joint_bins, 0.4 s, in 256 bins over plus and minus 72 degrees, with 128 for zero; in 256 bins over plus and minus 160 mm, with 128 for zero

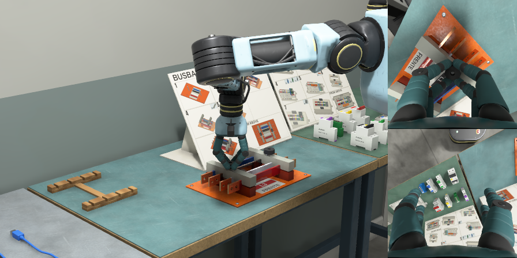R joints 95 39 -82 87 94 -102 -41, 519 -178 1139, 0 0 -100, 0 100 0, 112, tips 19 -66 131, 19 66 131, -19 66 131, -19 -66 131. L joints 16 89 -40 123 -104 70 102, 346 366 926, 0 0 -100, 41 91 0, 0, tips 20 8 130, 19 -9 130, -19 -7 129, -19 9 130. Torso joints 784. Base. Camera -1103 994 1511, 90 -32 -30, -34 -94 0

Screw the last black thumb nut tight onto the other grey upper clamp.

128 128 128 128 128 128 128 255 128 128 128 128 128 128 128 128 128 128 128 128 128 128 128 128 128 128 45 0 128 129 129 128 125 130 128 126 129 128 130 130 128 128 128 128
